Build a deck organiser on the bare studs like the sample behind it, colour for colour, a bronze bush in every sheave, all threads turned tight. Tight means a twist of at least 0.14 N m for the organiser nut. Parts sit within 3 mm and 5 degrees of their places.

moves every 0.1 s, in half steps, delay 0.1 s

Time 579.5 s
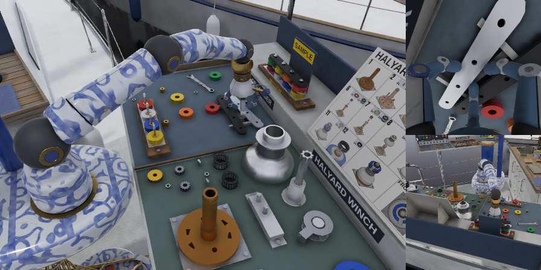C542 R535675485510599505412511454040t500470636i523515633m477514632e473590427

Rt500514495i500498500
hold
Rt500511495i500496499m500496499
Ri500495499m500495499
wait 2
R499494498
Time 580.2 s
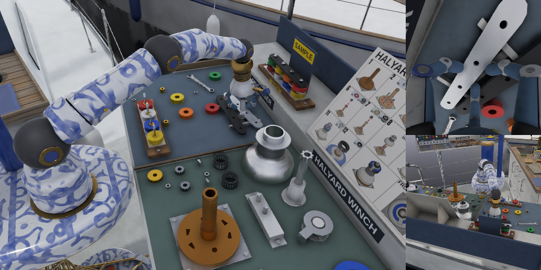C542 R535675485510599505412512454040t500473637i523517633m477517633e473590427

R497482499
R492456497
R480438494502502499500e480444494
R451444486502504499500
R422462475500506500500
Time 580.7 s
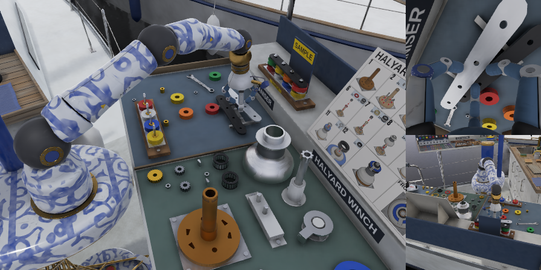C542 R532666484511599505411512455040t500473637i523517633m477517633e471583426

R403474468500506500500
R397482469498506501500
R396484467498506501500
R397486469499506503500
R396486467501506502500
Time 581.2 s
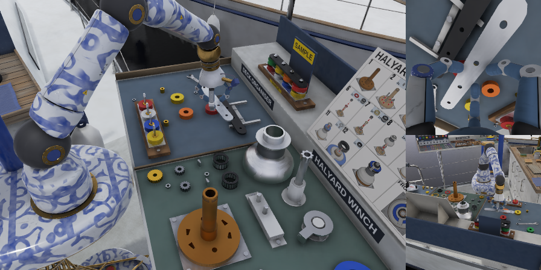C542 R506660476512599505409513460040t500474637i523518633m477517633e455559419

R397486469e433446476
R395486470498504501500
R395486470498506501500
R397486469498506501500
R397486469499506503500
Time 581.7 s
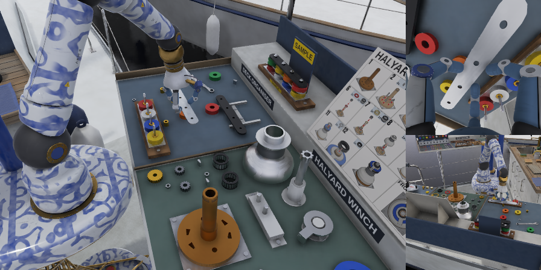C542 R478657468513599505407513465040t500474637i523518633m477517633e438544412

R395486470499506503500
R395486470498506501500
R400486470500506500500
R406488474
R426490480498502501500
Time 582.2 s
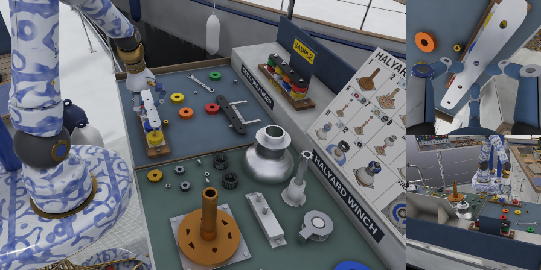C542 R451653460513599505406514470040t500474637i523518633m477517633e423536402

R451492486
R475496494
hold
hold
hold
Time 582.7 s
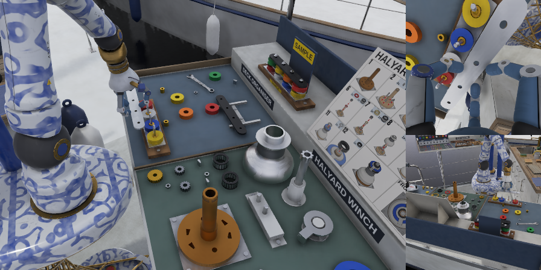C542 R441652457513599504405513470040t500474637i523518633m477517633e419534397

R524502509501500502500
R547504515
R552506517
R542506513
R524512509
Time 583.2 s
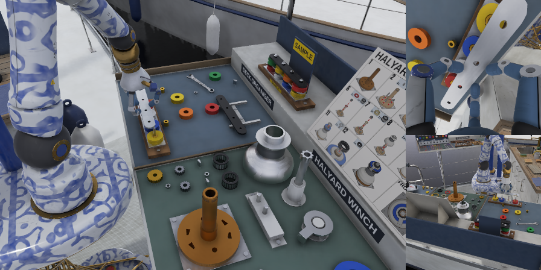C542 R450654460512599504405512470040t500474637i523518633m477517633e422536401

R508520503
R500524500
R499528498
R500534500
R500538500
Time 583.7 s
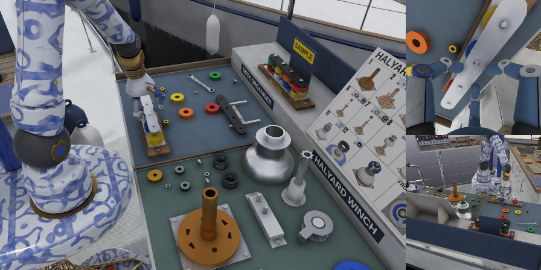C542 R452660461512599504405513470040t500474637i524518633m477517633e425538405

R500534500
R500526500
R500514500
Re494502505
hold
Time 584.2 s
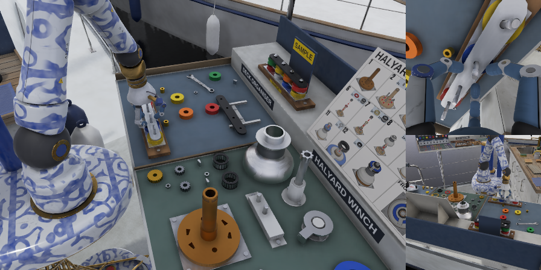C542 R452667461512599504405513470040t500474637i524518633m477518633e427541411

hold
R497500499t500508496i500496499m500497499
R495498498t500503499i500499500m500499500
R495498498t500499500i501500500m499500500
R495494498t500499500i501501500m499501500
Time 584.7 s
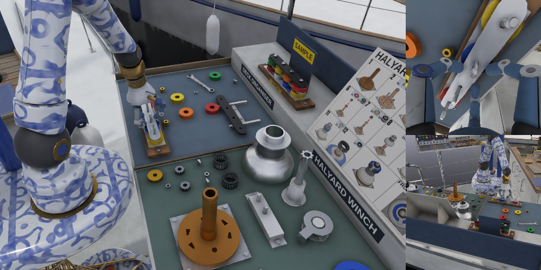C542 R452667461512599504405513471041t500473637i524517633m477517633e426541411

R495486498t500498499i502502500m498502500
R496476497t500498499i503502501m497502500
R499456498t500494499i505503505m494503504
R500442500t500491503i508503508m492502507
R500446500i506500505m494500505
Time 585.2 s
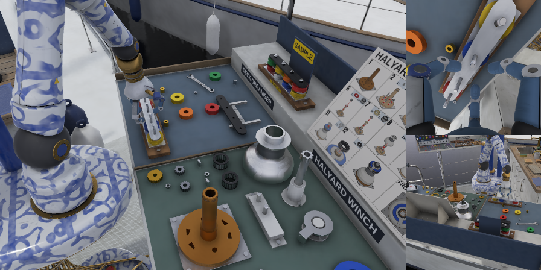C542 R451660460512599504405513470051t500468636i528520635m473520635e425538407

R500460500t500497502i502498502
R500480500i500498499
Rm500499500
Rt500500499
Rm500499500
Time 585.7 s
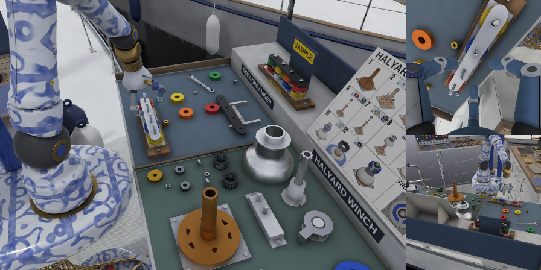C542 R451653460512599504405513470058t500464639i532519639m468519638e422536401

Rt500499500
Rt500493504i505502504m495503504
Rt500479509i517509509m483510509
Rt500466509i530517509m470517509
Rt500464504i529517505m471516505
Ri524514500m476514500
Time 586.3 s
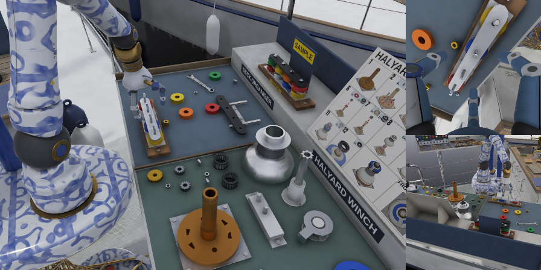C542 R451653460512599504405513470108t500437648i553531648m447531648e422536401

Rt500487498
hold
hold
hold
R511486481500506500500t500506500i497498500m503498500
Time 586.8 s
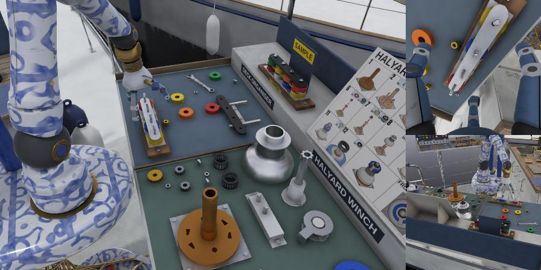C542 R451653460512599504405513470142t500418646i571541647m429541647e422536401

R522474458501512502500t500514500i493496500m507495500
R534478431502526504500i490494500m510494500
R543490413502540504500t500509499i491495499m509495499
R549500404502546504500t500506500i491495499m509495499
R549504402501546502500i491495499m509495499
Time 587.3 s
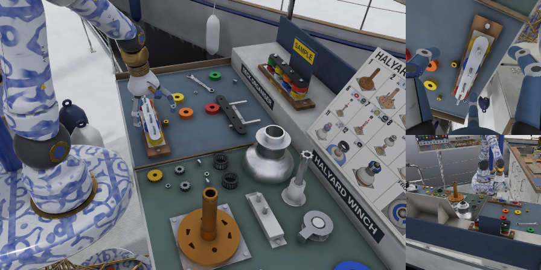C542 R459649445511599503401511493122t500433646i560535647m440535647e420533391

R546506401499546503500t500504500i490494500m510494500
R543508400499546503500t500505500i489494500m511494500
R541510399501546502500t500507500i489494500m511494500
R535508397501546502500t500508500i489494500m511494500
R527508394499546503500t500508500i490494500m510494500
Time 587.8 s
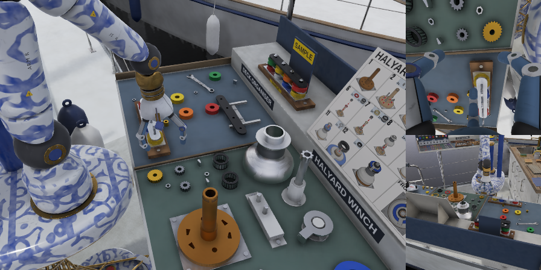C542 R470651418508600501407508535093t500441647i545526646m455526646e418532382

R522508392498546501500t500508500i490494500m510494500
R516508393498546501500t500508500i490494500m510494500
R511508393498546501500t500508500i490494500m510494500
R506508391498546501500t500511500i496497500m504497500
R503506390496548502500t500512500i496497500m504497500
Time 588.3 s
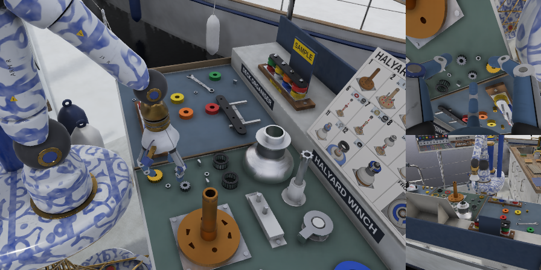C542 R474653389507600499429505571063t500453647i531518647m469518647e416532375

R502506388496548502500t500512500
R501506389496546500500t500501499i496498499m504498499
R503508390497546499500t500504499i491495498m509495498
R508508390497546499500t500504500i499500500m501500500
R515510391496546500500t500506499i497498499m503499499
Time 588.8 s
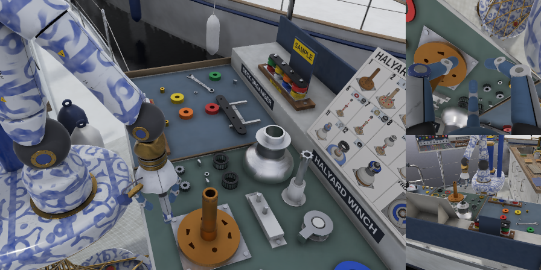C542 R474655360505600496466505594046t500464646i525514645m475514645e417532373

R519510391496546500500t500500501i504502501m496502501
R526510390496546500500t500501501
R531510392496546500500t500500501i503502501e590522504
R536510394496546500500
R539510395495546498500
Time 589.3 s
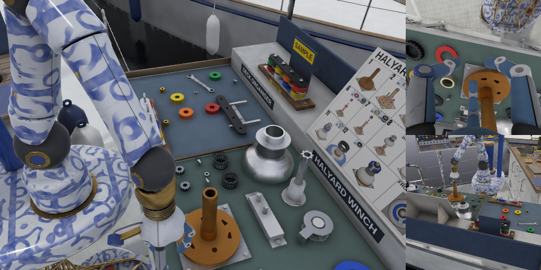C542 R480658331502600493508507599048t500468647i527516646m473515646e435535373

R542510396496546497500
R545510399496546497500
R546512401495546498500
R546510401494546496500
R549510402496546495500e569558463
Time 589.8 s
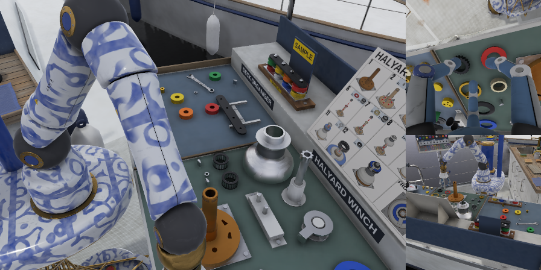C542 R491660304500600490549509587048t500468647i528516646m472516646e457546366

R549510402496546495500e566564462
R551510403494546496500
R549508404494546496500
R549510404495546494500
R551510403495544494500
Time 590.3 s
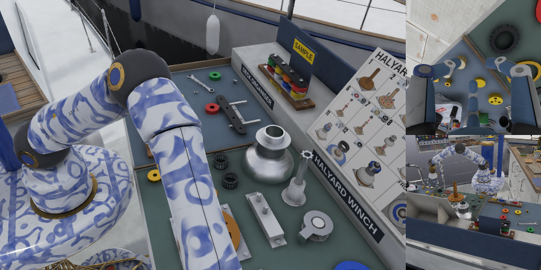C542 R503663278497599487581510558048t500468647i528516646m472516646e473563354

R550510405495544494500
R549508412495540494500
R537506434496526495500
R525506455
R516502477
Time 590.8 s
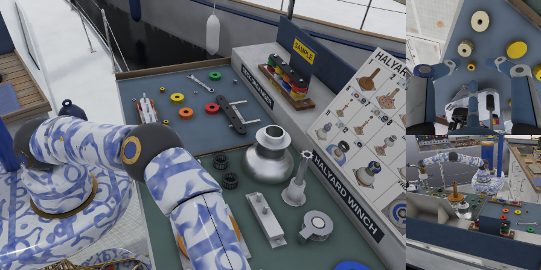C542 R514665256496599485596508529048t500468647i528516646m472516646e478584335

hold
hold
hold
R500500500
R499504498500502500500t500503500i498499500m502499500
R499520494500510500500t500506500i496498500m504498500
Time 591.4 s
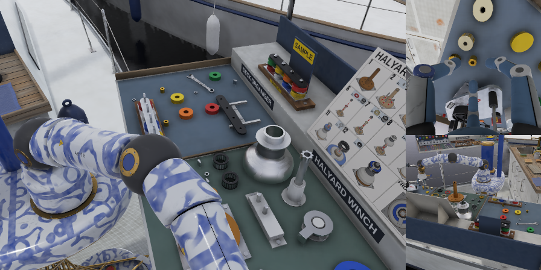C542 R516665254497599485595507529048t500468647i528516646m472516646e478587332

R499538489499516498500
R498540490499512498500t500504500i496498500m504498500e508530494
R496532497t500503499i497498499m503499499
R500516500t500506498i493496498m507496498
Rt500501500i499499500m501500500
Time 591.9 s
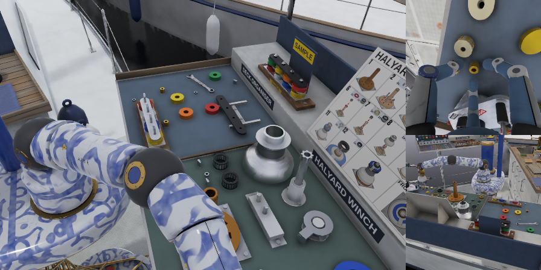C542 R515673252496599485598507521037t500474647i523513646m477513646e479593331

Rt500504499i495497499m505497499
Rt500497501i502501501m498501501
R500500500t500501501i500500501m500500501
R500502500t500503501i498499501m502499501
R500504500
Rt500505500i496498500m504498500
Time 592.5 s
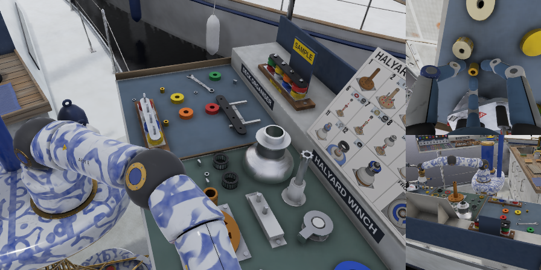C542 R515674252496599485598507521030t500477647i520512646m480512646e479593331

Rt500505500i496498500m504498500
Rt500505500i496498500m504498500
Rt500505500i496498500m504498500
Rt500505500i496497500m504498500
R500498500t500503500i496497500m504497500
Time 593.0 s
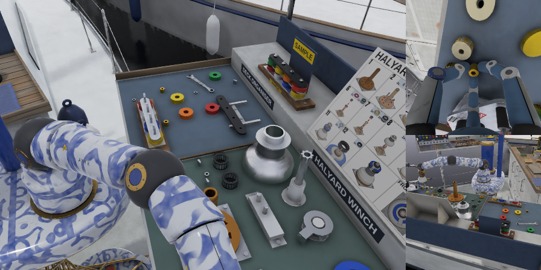C542 R515674252496599485598507521017t500485647i515509647m485509646e479593331

R500490500t500503498i497498498m503498498
R499480503t500507496i492495495m508495495
R493464514t500511494i487493492m513493492
R487454528i487492492m513492492
R476454558500496500500m512493493
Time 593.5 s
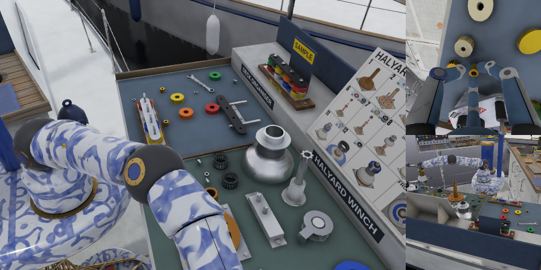C542 R515670253496599485598507521013t500487646i513508646m487508646e479590332

R464460583501490502500
R457468600501484502500
R453476602503480501500e479416585
R454480604504478503500
R456484603504478503500
